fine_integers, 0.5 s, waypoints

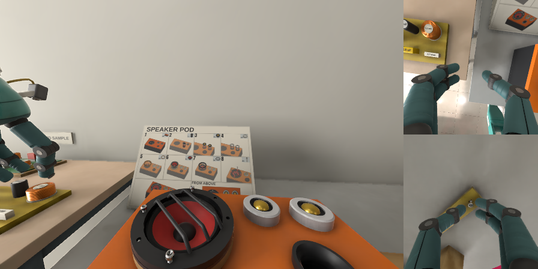R 483 -602 45, 2 1 -100, -62 -78 -2, 16, tips 0 -17 145, 12 16 147, -12 16 147. L 389 326 199, 29 6 -95, 8 -100 -4, 40, tips 0 29 146, 12 -28 147, -12 -28 147. Base. Camera 200 9 292, 98 9 -15, 10 -100 0
48316,-60170,4525,-29529,10301,-277,1593,0,-1718,14518,1152,1608,14685,-1152,1562,14656,38908,32554,19941,-30533,-1184,-4630,3980,0,2901,14568,1152,-2780,14677,-1151,-2798,14688,0,0,0

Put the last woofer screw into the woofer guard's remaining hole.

48299,-60183,4240,-29532,10305,-289,618,0,-1318,14518,1152,1008,14685,-1152,1063,14656,38914,32567,19934,-30531,-1188,-4628,3990,0,2841,14598,1151,-2790,14671,-1152,-2807,14682,7,-12,-1
